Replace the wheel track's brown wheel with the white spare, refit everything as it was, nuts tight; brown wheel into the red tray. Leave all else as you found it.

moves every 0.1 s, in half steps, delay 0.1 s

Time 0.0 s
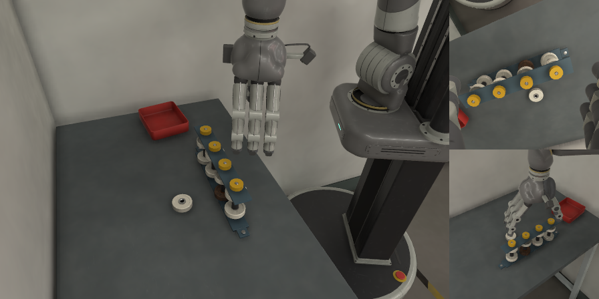C539 R516594397500600500494500400153t500408676i530590678m500590678r470590678e592503456

hold
Ri500503499r500503499
Ri500513494r500513494
Ri500520490r500520490
Ri500528482r500528482
Ri500522485r500522485
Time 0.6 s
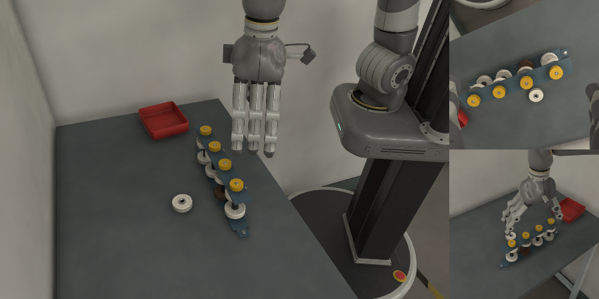C539 R516594397500600500494500400153t500408676i530609669m500590678r470609669e592503456

Ri500515489r500515489
Ri500508494r500508494
hold
hold
hold
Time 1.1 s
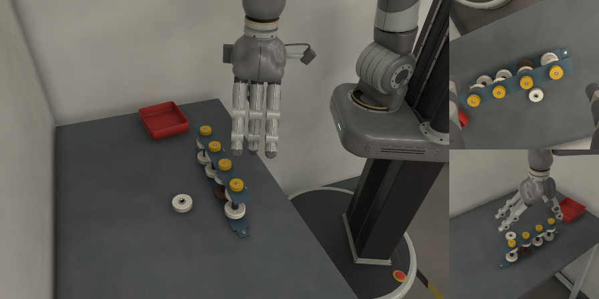C539 R516594397500600500494500400153t500407676i530624658m500590678r470624658e592503456

hold
Re498494500
hold
R500502500e496488499
Re496484497
Re496480497
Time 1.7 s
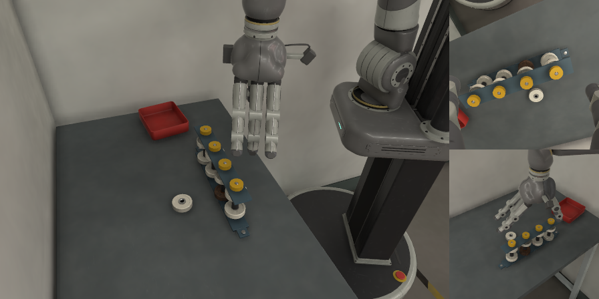C539 R516594397500600500494500400153t500407676i530624658m500590678r470623658e591500456

Re494480497
Re494478499
Re494476499
Re492474497
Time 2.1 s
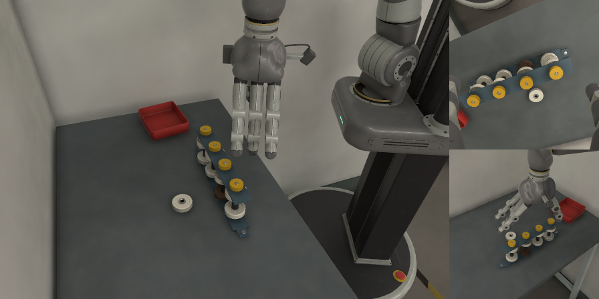C539 R516595397500600500494500400153t500407676i530624658m500590678r470623658e590495455

Re492472497
Re490470496
Re489470496
Re489468494
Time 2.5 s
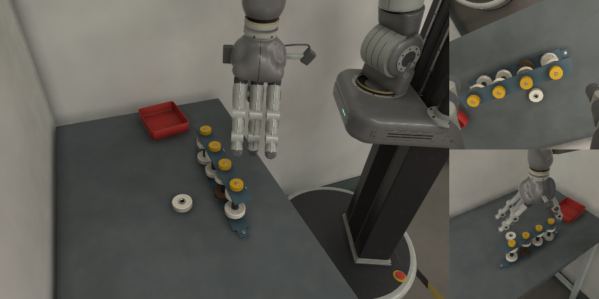C539 R516595397500600500494500400153t500407676i530624658m500590678r470623658e587489455

Re489466494
Re487464494
Re485464493
Re483464493
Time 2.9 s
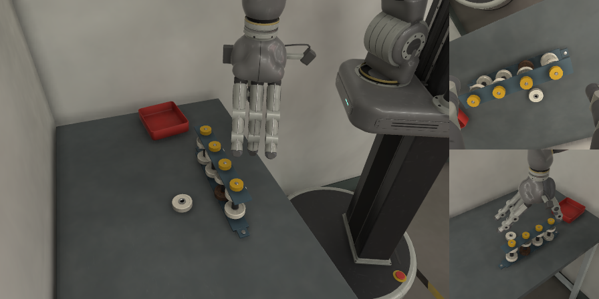C539 R516595397500600500494500400153t500407676i530623658m500590678r470623658e584481453

Re483464493
Re483466493
Re483468493
Re483468493
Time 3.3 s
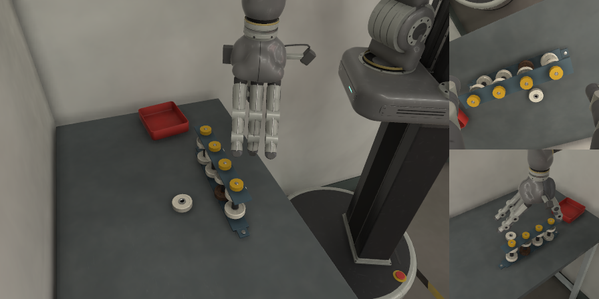C539 R516595397500600500494500400153t500407676i530623658m500590678r470623658e580474451

Re481468491
Re481468491
Re481470491
Re481470491
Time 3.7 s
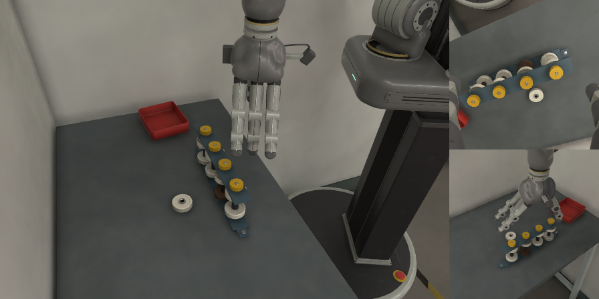C539 R516595397500600500494500400153t500407676i530623658m500590678r470623658e577468450

Re479470490
Re479470490
Re480472488
Re480472488
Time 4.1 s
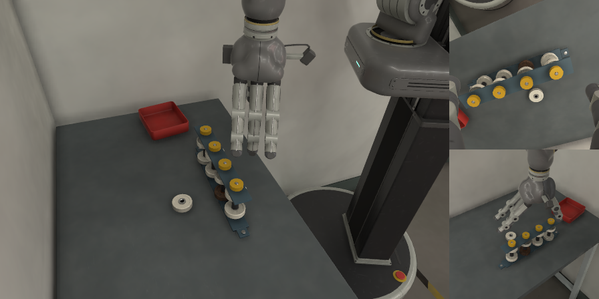C539 R516595397500600500494500400153t500407676i530623658m500590678r470623658e571460447

Re480472488
Re478474488
Re478474488
Re478474488
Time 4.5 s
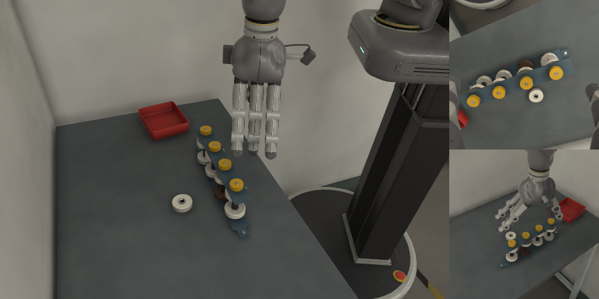C539 R516595397500600500494500400153t500407676i530623658m500590678r470623658e567456445

Re478476488
Re480476486
Re480476486
Re482480489
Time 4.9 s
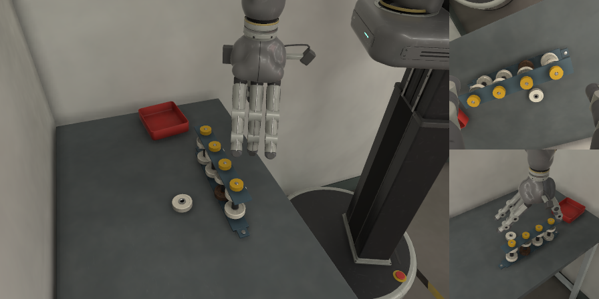C539 R516595397500600500494500400153t500407676i530623658m500590678r470623658e562451442

Re486484489
Re489486492
Re489488492
Re491488494
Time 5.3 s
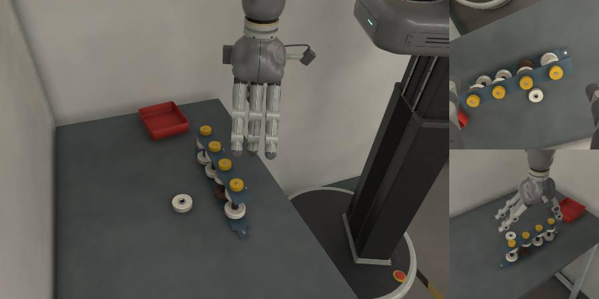C539 R516595397500600500494500400153t500407676i530623658m500590678r470623658e558446439

Re493490495
R500498502e495492495
Re494492497
hold
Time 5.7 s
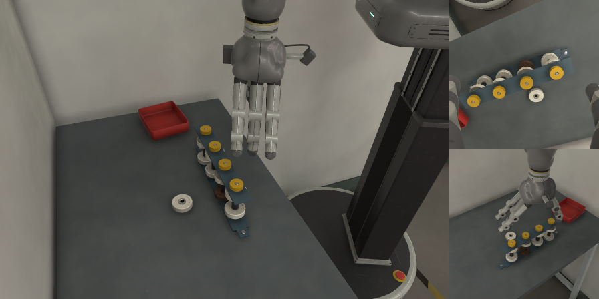C539 R516595397500600500494500400153t500407676i530623658m500590678r470623658e556445438

R500498500
hold
hold
hold
R504496515
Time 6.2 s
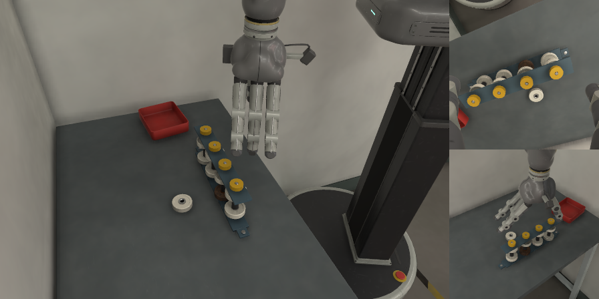C539 R516595397500600500494500400153t500407676i530623658m500590678r470623658e556445438

R506494534
R509492556
R511490575
R511488587
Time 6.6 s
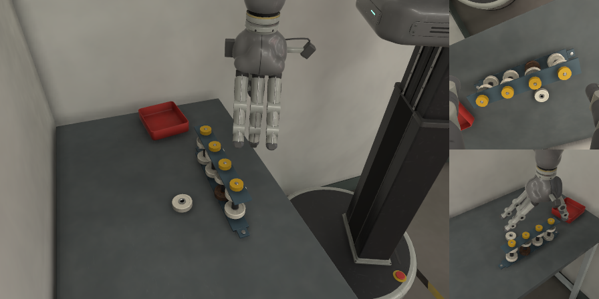C539 R517593406500600500494500400153t500407676i530623658m500590678r470623658e558441444

R514488594
R514486596
R514486596
R514488594
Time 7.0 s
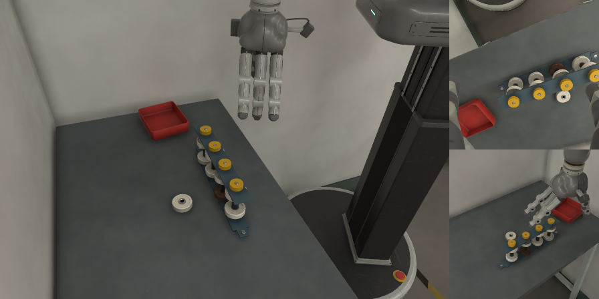C539 R520590427500600499494499400153t500407676i530623658m500590678r470623658e563435456

R515488592
R513488590
R512490581
R509492563
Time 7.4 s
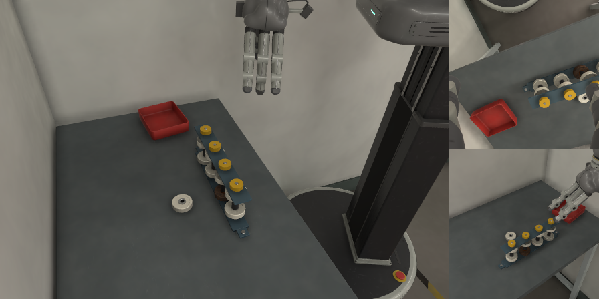C539 R523588447500600499494499400153t500407676i530623658m500590678r470623658e568432466

R505494541
R501496518
hold
R500500500
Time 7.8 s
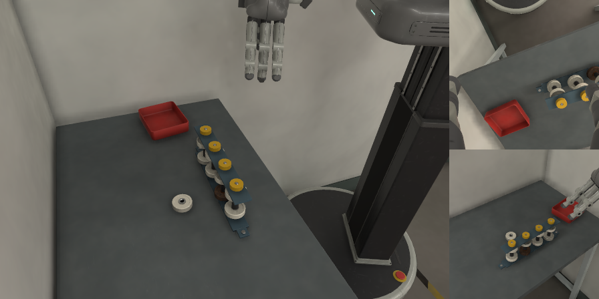C539 R524587455500600500494500400153t500407676i530623658m500590678r470623658e570431469

hold
B500500501
B502500508
B506500523
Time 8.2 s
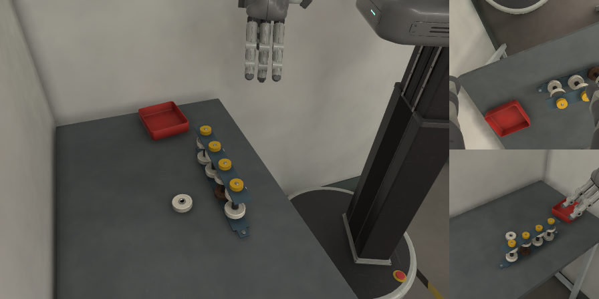C539 R524587454500600500495500400153t500407676i530623658m500590678r470623658e569431468

R500500498 B510500539
R499500496 B513501552
B515501561
B516501566
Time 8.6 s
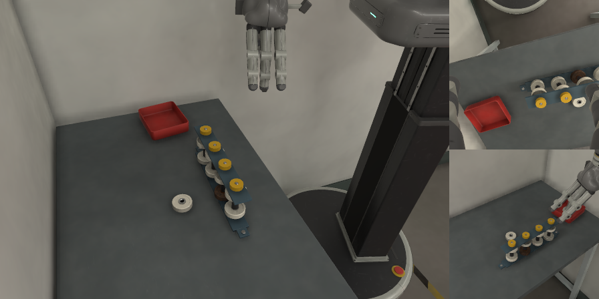C539 R522587438500600500510500400153t500407676i530623658m500590678r470623658e564431459

B517501568
B516501565
B514501558
B512501547
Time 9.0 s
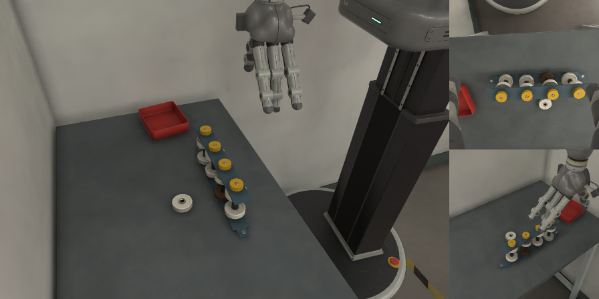C539 R522587418500600500529500404153t500407676i530623658m500590678r470623658e560431447

B509500533
B504500517
hold
R501500503
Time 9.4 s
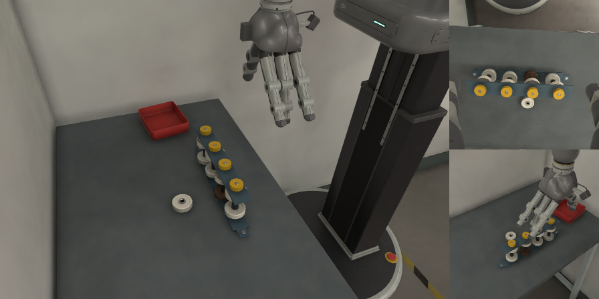C539 R523587411500600500535500406153t500407676i530623658m500590678r470623658e559431443

R501500503
hold
hold
hold
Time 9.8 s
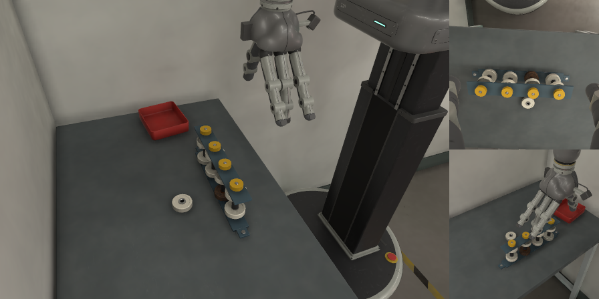C539 R523587412500600500535500406153t500407676i530623658m500590678r470623658e559431443

R499490497500510500500t500504500m500496500
R496480492500526500500t500512500m500488500
R492486483500554500500
R488500475500580500500t500510499m500490499
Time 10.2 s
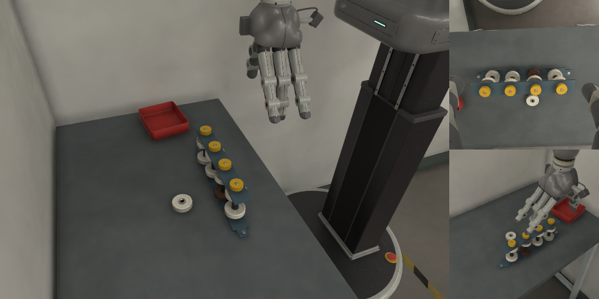C539 R522584410500600500513500401140t500417677i530623658m500580679r470623658e561430442

R485514468500594500500t500508499m500490499
R485520468500598500500t500507500m500489500
R485524468500600500500t500507500m500488500
R485526468500602500500t500507500m500487500
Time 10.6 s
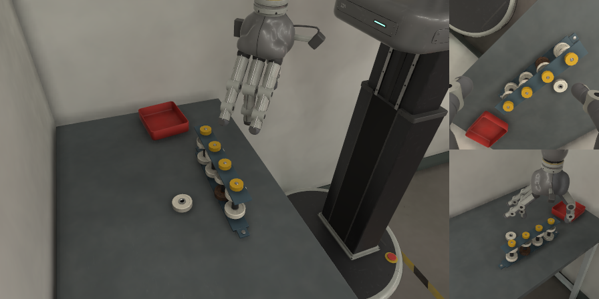C539 R519588403500600500442500419120t500425676i530623658m500568678r470623658e559434432

R485528468500600500500t500507500m500488500
R485526468499600502500t500508500m500488500
R485526468499602502500t500508499m500488500
R485526468499602502500t500509500m500488500
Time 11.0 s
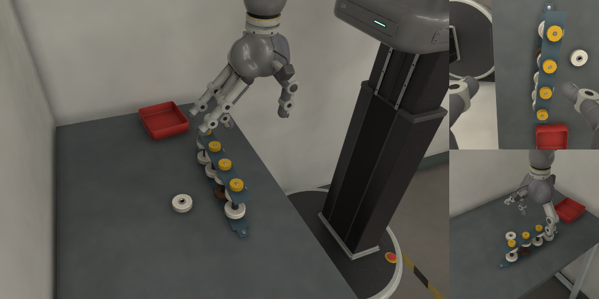C539 R516594397500600500403500474100t500432676i530623658m500555678r470623658e557438423

R485528468500600500500t500509500m500488500
R485526468500600500500t500510500m500488500
R487526469499600502500t500510500m500488500
R487528469501600503500t500510500m500488500
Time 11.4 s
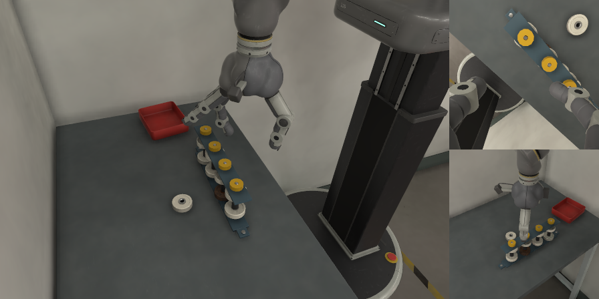C539 R512600389501600500419501559073t500443676i530623658m500539678r470623658e559446407

R485530468502600501500t500509500m500495500
R485534468499598502500t500511500m500495500
R486542471499590502500t500512500m500496500
R488546478499578502500t500512500
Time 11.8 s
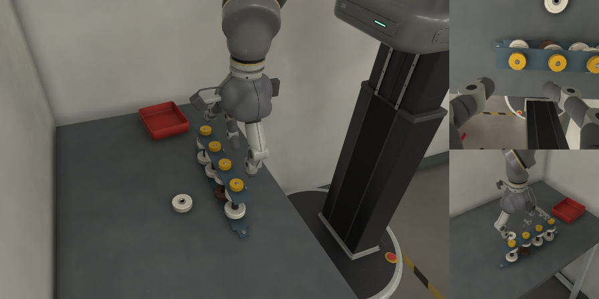C539 R510607383500600500473500596057t500453676i530623658m500533678r470623658e561453397

R493544486499548502500t500512500m500498500
R497538493500518500500t500503499i500501499m500495499r500501499
R500520500500504500500t500512497i500498501m500480494r500498501
Rt500502500i500501499m500499500r500501499
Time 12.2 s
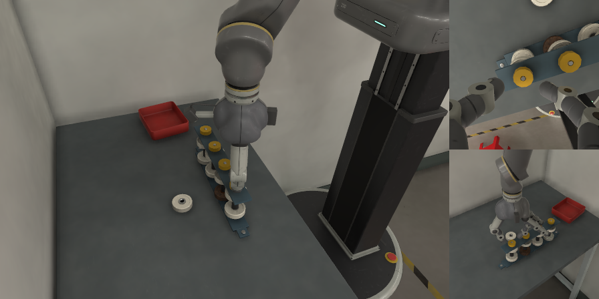C539 R508616380501600501504499600038t500464675i530622659m500525677r470622659e560463388

R502500501t500511498i500500499m500489497r500500499
Rt500501501i500505496m500511503r500505496
R500502500
R500512500i500503497r500503497
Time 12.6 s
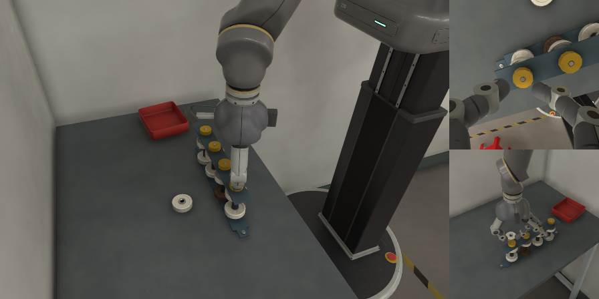C539 R508617380500600500504500600029t500470675i530620661m500522676r470620661e560463388

R500524500i500504496m500505501r500504496
R500528500i500504496r500504496
R500526500i500505496r500505496
R500520500
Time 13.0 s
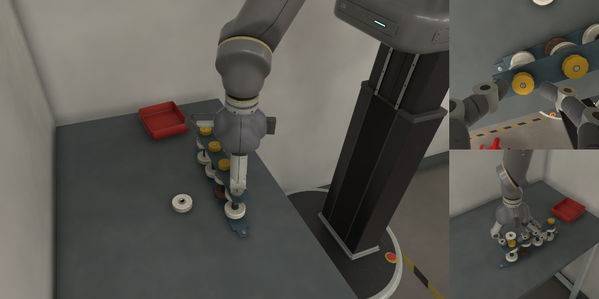C539 R508622380500600500504500600038t500469676i530621660m500529678r470621660e557467387

R500514500i500504496r500504496
Ri500501499r500501499
hold
hold
Rt500508500m500492500
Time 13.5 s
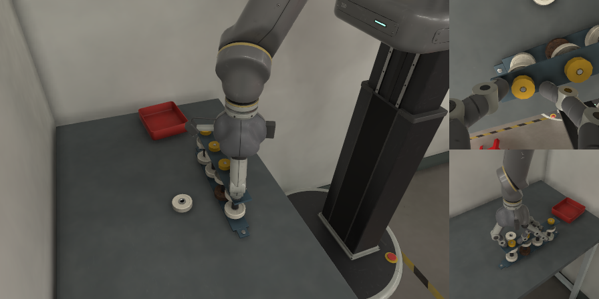C539 R508623380500600500504500600038t500469676i530625657m500530678r470625657e556468387

Rt500505499m500492498
Rt500518494i500496504m500473490r500496504
R501506503500500500500t500530488i500493506m500458479r500493506
Rt500531486i500493506m500456476r500493506
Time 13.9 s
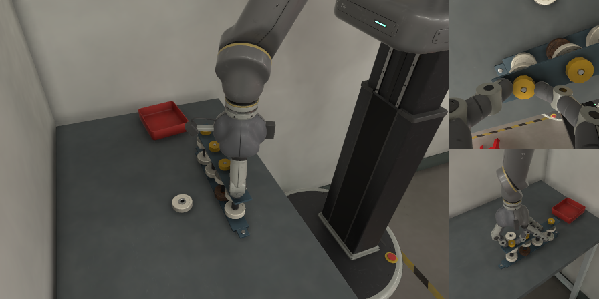C539 R508624380500600499504501600022t500476674i530622660m500521676r470622660e555468387

Ri500492506r500492506
R500502500502494501500t500529487i500492506r500492506
R499500502502482501500i500492506r500492506
R499500502500472500500i500492505r500492505
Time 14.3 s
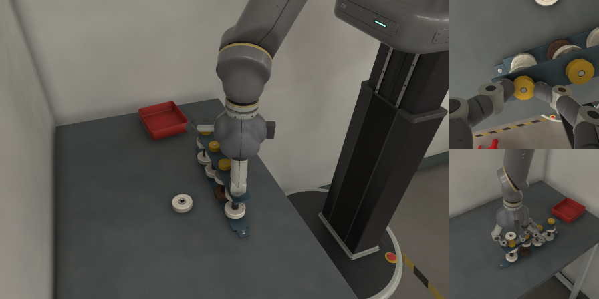C539 R508624380500600499498500600021t500476674i530612667m500520676r470612667e555468388

R499500502500466500500i500492505r500492505
R499500502502462501500
R499500502500458500500i500492505r500493504
R499500502500456500500i500493504r500494503
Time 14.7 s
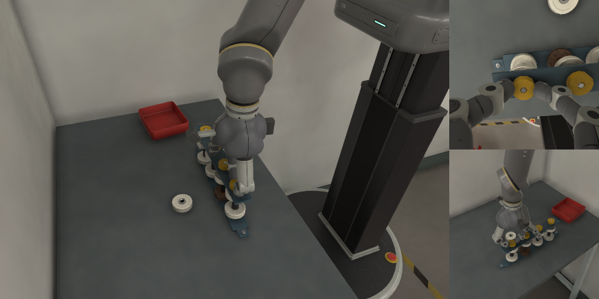C539 R508624380499600500471500596021t500477674i530605672m500520676r470604672e552466391

R499500502500452500500
R499500502500448500500r500496502
R499500502501444498500i500498501r500496502
R499500502500444500500
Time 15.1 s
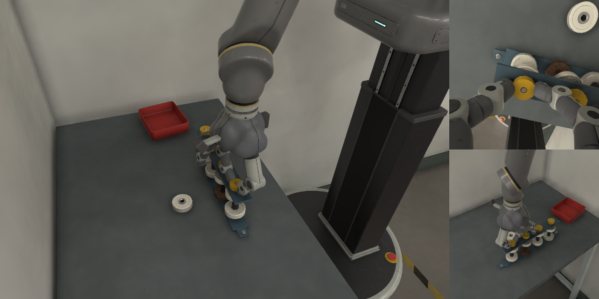C539 R508624380500600500436500577021t500476674i530600674m500520676r470598675e548465394

R499500502500446500500
R499500502500460500500i500498501r500498501
hold
hold
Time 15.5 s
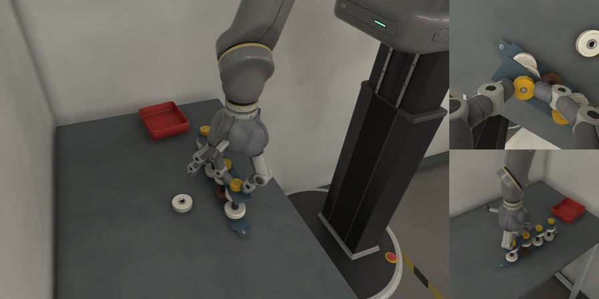C539 R508624380500600499417500556021t500476674i530598675m500520676r470596676e546465397

R499498502500478500500t500527488m500460479r500499500
R497494501502452501500t500522492i500499500m500467485r500499500
R497494501502426501500t500517494m500473489r500499500
R500496500500406500500t500515495i500499500m500477491r500499500
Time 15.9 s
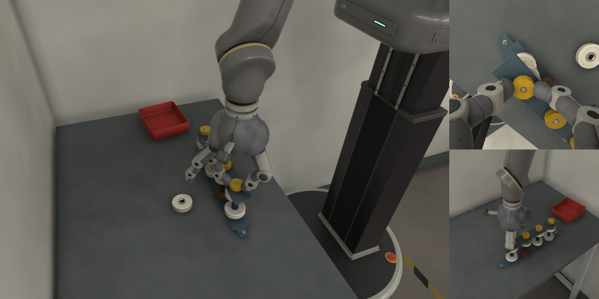C539 R508623380500600500403499524022t500476674i530597676m500520676r470595676e544464399

R500496500500398500500t500514496i500498501m500480492
R500496500500396500500t500512496m500482493
R500498500500396500500t500512496i500498501m500483493
R500498500500396500500t500511496m500484494r500501500
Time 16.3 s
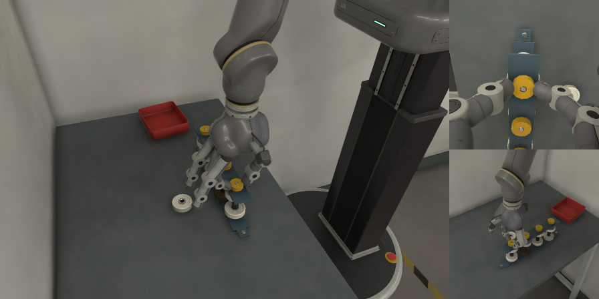C539 R508623380499600500415499447022t500475675i530595676m500521677r470594677e538463405

R500498500501398498500m500485494
R500498500501398498500t500510497
R500498500500396500500m500486495
R500498500500396500500
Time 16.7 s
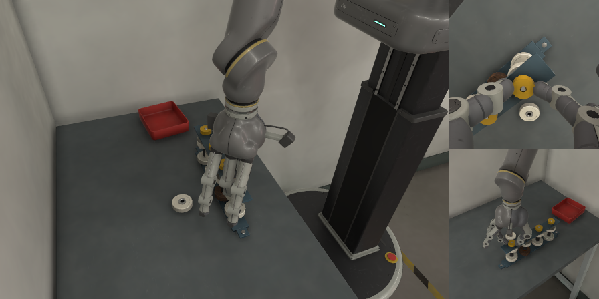C539 R508623379500600500480500402023t500475675i530595677m500521677r470595676e533464412

R500498500500398500500
R500498500500398500500t500509497
R502498501500396500500
R502498501500396500500
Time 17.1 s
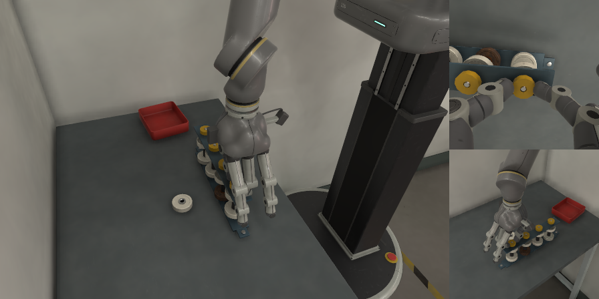C539 R508623379500600500556500417023t500475675i530595677m500521677r470595676e528465418

R500498500500396500500
R499498502500398500500
R501498503500396500500
R499498502500396500500
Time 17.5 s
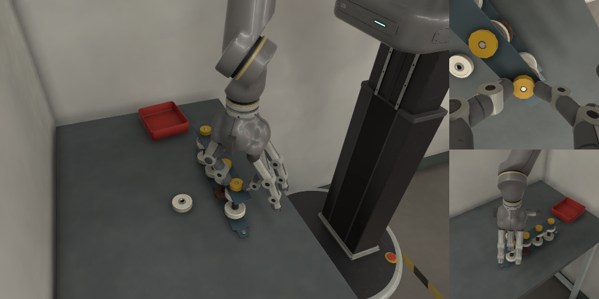C539 R508623380500600500599500484023t500475675i530595677m500521677r470595676e522467426

R499498502500398500500
R499498502500398500500
R499498502500398500500
R499498502500402500500
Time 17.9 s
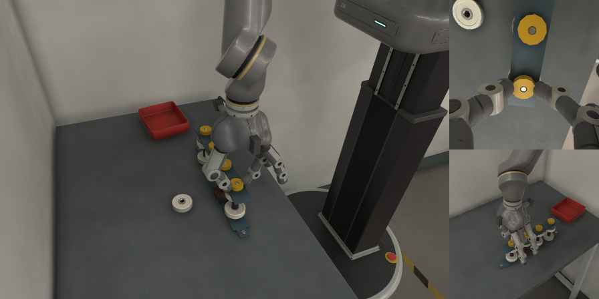C539 R508623380500600500581500559023t500475675i530595677m500521677r470595676e518470432

R499498502500418500500
R499498502500440500500
R500498500500468500500
R500498500500490500500
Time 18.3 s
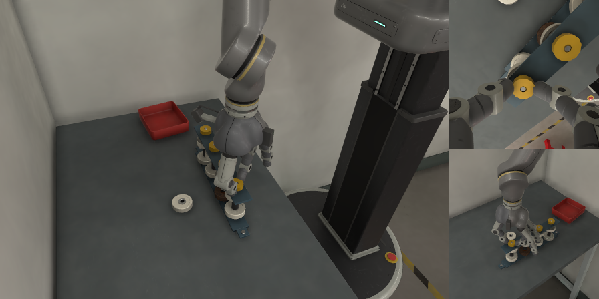C539 R508623380500600500545500589023t500475675i530595677m500521677r470595676e516472435

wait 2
Rt500505498m500492497
R499496502t500501500m500499500
Rt500499500m500501500
R500496500500504500500t500497500m500502500
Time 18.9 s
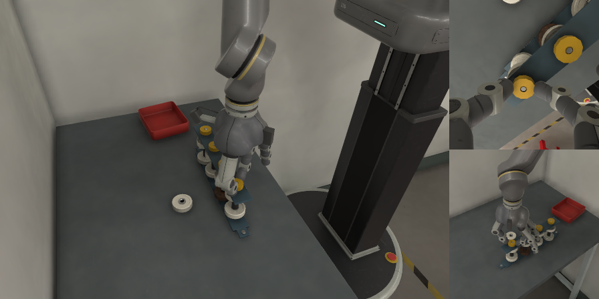C539 R508623380500600500545500589025t500474676i530595677m500522678r470595676e516472435

R502498501500524500500t500496500m500503500
R502500501500548500500m500503500
R501500498500572500500i500507497m500504500r500507497
R501500498500592500500i500517491r500517491
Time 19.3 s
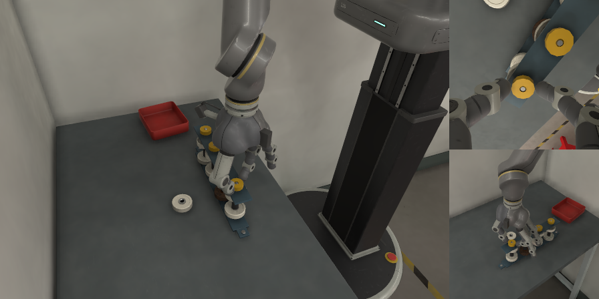C539 R508622380500600500573500569032t500471676i530596676m500526678r470596676e517470433

R500500500500602500500t500499500i500521487m500503500r500517490
R502500501500602500500t500499500i500519487r500516490
R500500500500604500500i500512491r500513490
R501500498500606500500t500499500i500510492r500512491
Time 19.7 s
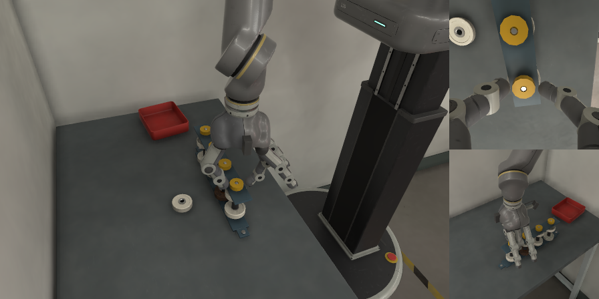C539 R508622380500600500600500497036t500470676i530618662m500528678r470617664e521467427

R501500498500606500500r500506495
R500500500500606500500r500503497
R498500499500608500500i500502498r500505496
R500500500500608500500
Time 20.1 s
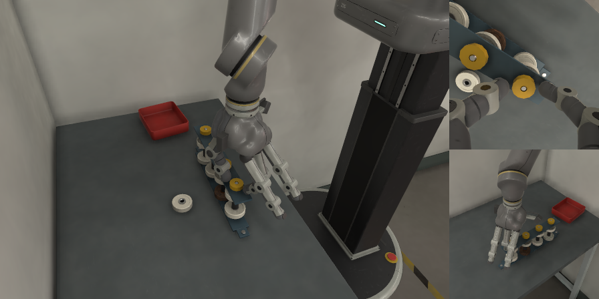C539 R508623380500600500564500424036t500469676i530624658m500529678r470621660e526465420

R500498500500606500500
R500498500500606500500
R500500500500606500500
R499500502500606500500
